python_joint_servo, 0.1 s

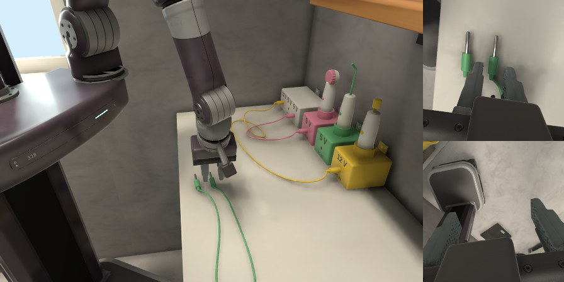R joints 40 -4 17 126 0 41 -40, 262 -358 261, 0 0 -100, 0 -100 0, 94. L joints -13 21 60 79 -23 33 154, 359 167 42, -15 25 -96, 86 50 -1, 28. Torso joints 740. Base. Camera 584 -338 477, -35 78 -52, 92 38 -4
right.servo_j([0.698, -0.066, 0.300, 2.199, 0.000, 0.709, -0.698])
right.gripper.move(0.094)
left.servo_j([-0.230, 0.371, 1.055, 1.383, -0.393, 0.582, 2.685])
left.gripper.move(0.028)
torso.move(0.740)
base.move(0.000, 0.000, 0.000)

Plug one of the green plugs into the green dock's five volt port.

left.servo_j([-0.222, 0.411, 1.066, 1.351, -0.383, 0.558, 2.724])
